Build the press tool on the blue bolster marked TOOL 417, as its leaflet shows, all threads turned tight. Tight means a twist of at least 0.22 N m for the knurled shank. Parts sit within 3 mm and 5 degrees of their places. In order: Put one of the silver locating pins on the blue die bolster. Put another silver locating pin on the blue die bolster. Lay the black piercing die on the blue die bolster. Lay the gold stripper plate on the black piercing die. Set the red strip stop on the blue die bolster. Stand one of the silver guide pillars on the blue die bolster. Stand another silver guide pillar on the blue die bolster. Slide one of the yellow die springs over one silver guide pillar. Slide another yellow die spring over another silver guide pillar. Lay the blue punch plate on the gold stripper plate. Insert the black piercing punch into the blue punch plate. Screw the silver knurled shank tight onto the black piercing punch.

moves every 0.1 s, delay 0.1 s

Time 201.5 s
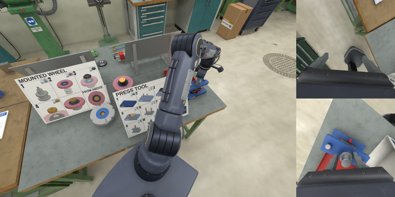C555 R587657396501600500466500406048e537561348 L349605198500600500523500597110e426534187 E448555

R501499499500447500500
R500499498500447500500
R500500498500447500500
R500500499500446500500
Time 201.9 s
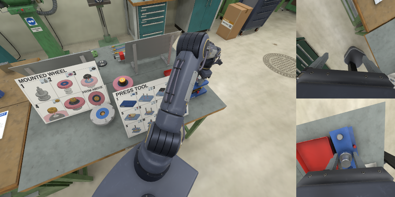C555 R587657395501600501543500410048e540560345 L349605198500600500523500597110e426534187 E448555

R500499500500446500500
R500499499500448500500
R500499499500448500500
R501499499500448500500
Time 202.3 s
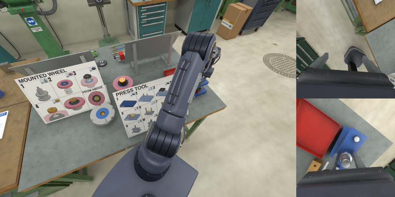C555 R587657396500600501591500460048e543559343 L349605198500600500523500597110e426534187 E448555

R501499499500446500500
R500499499500447500500
R500499499500447500500
R500499499500446500500
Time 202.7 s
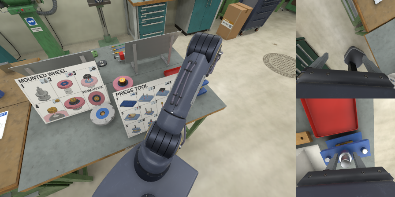C555 R587657396500600500589500546048e548559340 L349605198500600500523500597110e426534187 E448555

R500499499500447500500
R500499499500447500500
R500499499500446500500
R500500499500446500500
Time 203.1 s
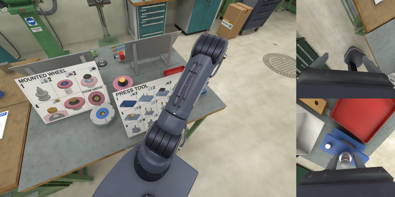C555 R587657395499600500530501595048e551559338 L349605198500600500523500597110e426534187 E448555

R500500499500450500500
R500499499500469500500
hold
hold
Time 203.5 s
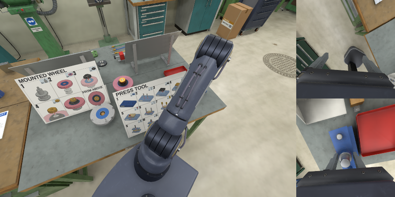C555 R587657396500600499474501596048e553559337 L349605198500600500523500597110e426534187 E448555

R500499499501500500460
R500499499501500500460
R501499499500500500460
hold
